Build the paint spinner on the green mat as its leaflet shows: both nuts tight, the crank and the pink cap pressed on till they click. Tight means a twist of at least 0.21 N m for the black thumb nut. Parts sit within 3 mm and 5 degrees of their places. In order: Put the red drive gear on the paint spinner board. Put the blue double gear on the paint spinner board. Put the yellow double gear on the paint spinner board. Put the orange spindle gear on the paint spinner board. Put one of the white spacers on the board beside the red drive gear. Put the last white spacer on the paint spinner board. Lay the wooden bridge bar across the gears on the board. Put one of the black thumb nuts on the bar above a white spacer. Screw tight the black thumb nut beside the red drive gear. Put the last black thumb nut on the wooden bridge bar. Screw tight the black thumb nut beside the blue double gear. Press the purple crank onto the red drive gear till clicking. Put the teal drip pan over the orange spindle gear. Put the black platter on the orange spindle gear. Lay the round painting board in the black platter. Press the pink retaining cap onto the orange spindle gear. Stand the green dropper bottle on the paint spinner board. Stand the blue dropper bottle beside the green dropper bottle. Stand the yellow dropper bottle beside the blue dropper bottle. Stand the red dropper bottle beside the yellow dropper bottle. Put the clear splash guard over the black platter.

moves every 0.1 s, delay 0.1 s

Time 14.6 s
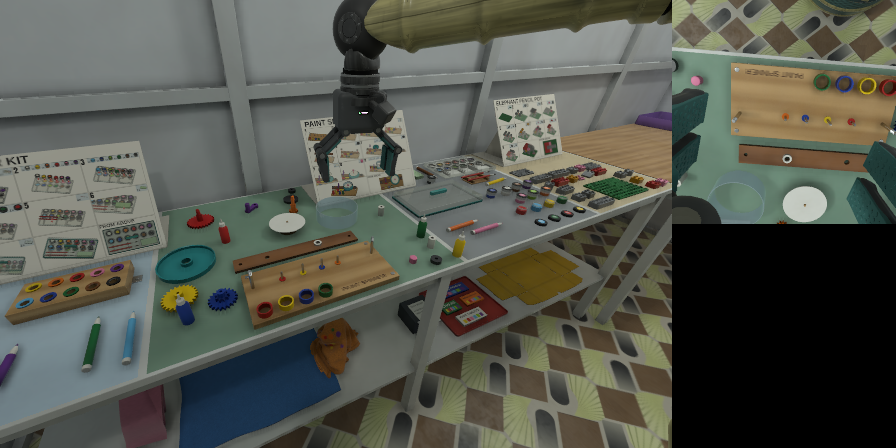C534 R508556383501600501402501479112e608488318

hold
B504500506
B514500520
R498501502 B526501537
R496502503 B535502551
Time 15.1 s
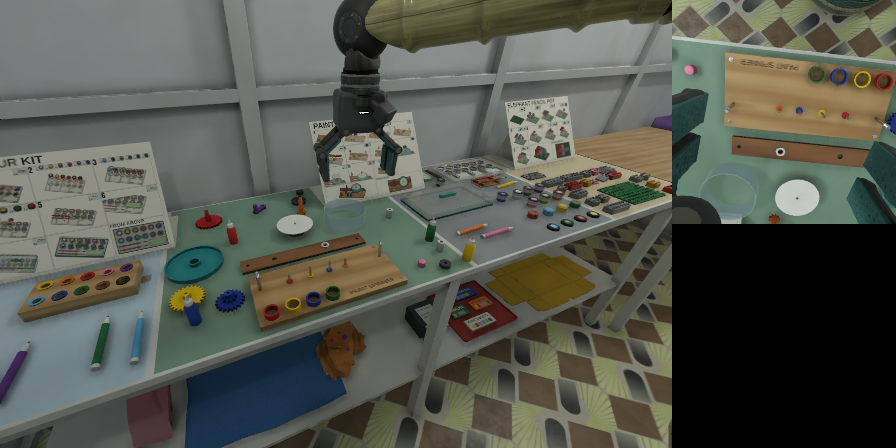C533 R507556383500600501402500479112e608488318

B540502557
B540502555
B534502548
B523501533
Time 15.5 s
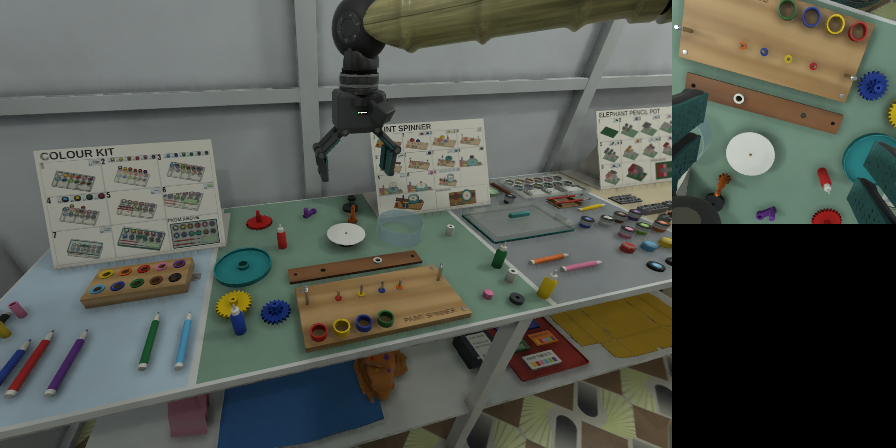C534 R507556383501600500402501479112e607488317

B511500514
R503497496
hold
R500501501
